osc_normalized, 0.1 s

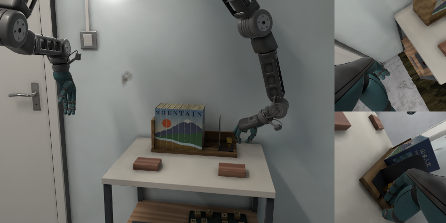R 200 -503 58, 45 -3 -89, 29 95 12, 17, tips 15 31 125, 24 62 125, 6 63 125, -10 40 66. L 171 242 246, -55 11 -83, -80 23 56, 96, tips 15 12 123, 21 -106 124, 4 -106 125, -13 -107 122. Base. Camera -1084 67 507, 96 -17 -23, -17 -99 0

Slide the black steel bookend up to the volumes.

[0.020, 0.034, -0.015, 0.000, 0.000, 0.000, 0.66, 0.000, 0.000, 0.000, 0.000, 0.000, 0.000, 0.000, 0.000, 0.000, 0.000, 0.000, 0.000, 0.000, 0.000, 0.000, 0.000, 0.000, 0.000, -1.00, 0.000, 0.000, 0.000, 0.000, 0.000, 0.000, 0.000, 0.000, 0.000, 0.000, 0.000, 0.000, 0.000, 0.000, 0.000]
